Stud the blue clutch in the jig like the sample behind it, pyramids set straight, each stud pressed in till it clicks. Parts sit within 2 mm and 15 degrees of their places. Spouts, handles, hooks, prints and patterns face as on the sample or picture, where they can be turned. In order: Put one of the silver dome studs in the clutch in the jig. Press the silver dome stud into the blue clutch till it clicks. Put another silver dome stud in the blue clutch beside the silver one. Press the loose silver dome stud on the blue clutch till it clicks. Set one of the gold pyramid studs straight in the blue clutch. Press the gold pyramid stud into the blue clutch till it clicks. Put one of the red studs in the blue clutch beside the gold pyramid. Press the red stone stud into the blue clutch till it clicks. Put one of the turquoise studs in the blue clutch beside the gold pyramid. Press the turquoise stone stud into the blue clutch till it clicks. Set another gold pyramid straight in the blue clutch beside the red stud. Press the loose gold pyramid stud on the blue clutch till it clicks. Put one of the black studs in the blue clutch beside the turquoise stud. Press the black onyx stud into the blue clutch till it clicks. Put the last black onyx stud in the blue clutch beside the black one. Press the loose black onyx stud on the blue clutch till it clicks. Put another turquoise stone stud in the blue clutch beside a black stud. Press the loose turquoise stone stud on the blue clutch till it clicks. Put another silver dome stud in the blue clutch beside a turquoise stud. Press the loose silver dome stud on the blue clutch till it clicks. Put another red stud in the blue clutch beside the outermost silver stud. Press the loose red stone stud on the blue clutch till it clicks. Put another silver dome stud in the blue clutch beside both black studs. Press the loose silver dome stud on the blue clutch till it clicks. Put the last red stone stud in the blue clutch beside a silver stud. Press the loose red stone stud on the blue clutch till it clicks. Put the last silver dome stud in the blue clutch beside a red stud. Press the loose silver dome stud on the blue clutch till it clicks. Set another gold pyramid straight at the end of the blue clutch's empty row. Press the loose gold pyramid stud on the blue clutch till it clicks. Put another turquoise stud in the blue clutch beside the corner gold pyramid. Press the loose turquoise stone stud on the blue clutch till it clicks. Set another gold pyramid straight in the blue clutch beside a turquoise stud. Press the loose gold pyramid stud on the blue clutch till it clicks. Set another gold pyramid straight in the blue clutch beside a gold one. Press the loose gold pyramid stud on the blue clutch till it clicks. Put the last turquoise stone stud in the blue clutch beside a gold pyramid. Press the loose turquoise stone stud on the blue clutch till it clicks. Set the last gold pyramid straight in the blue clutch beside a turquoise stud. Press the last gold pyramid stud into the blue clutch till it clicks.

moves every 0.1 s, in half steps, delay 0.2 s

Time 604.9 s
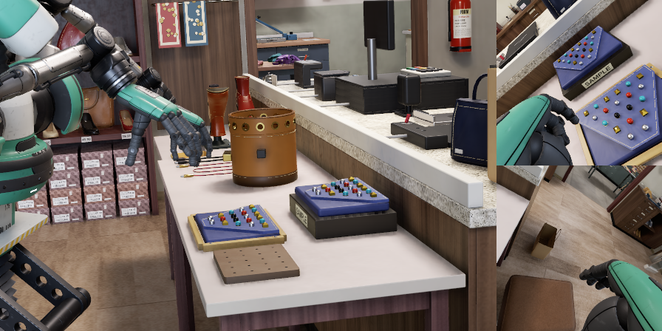C511 R462568599499600500599501484096t515488623i521606624m504606625r487607622l472604602e402533526 L462597779500600500401500484048t515496624i515410625m507457574r490460566l479461560e385493745

L498498502500500500500
hold
hold
hold
hold
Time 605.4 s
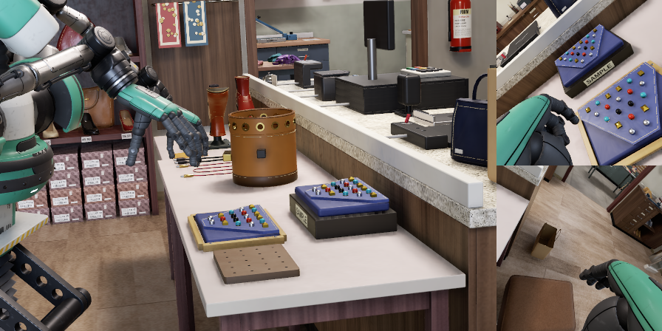C511 R463568599499600500599501484096t515488623i521606624m504606625r487607622l472604602e402533526 L461597780500600500401500484048t515496624i515410625m507457574r490460566l479461560e382494746

hold
hold
hold
hold
hold
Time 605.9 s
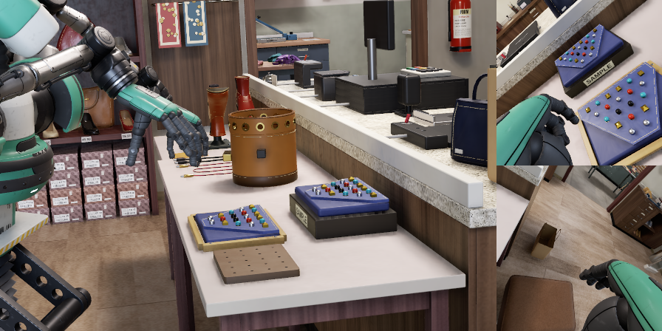C511 R463568599499600500599501484096t515488623i521606624m504606625r487607622l472604602e402533526 L461597780500600500401500484048t515496624i515410625m507457574r490460566l479461560e382494746

done
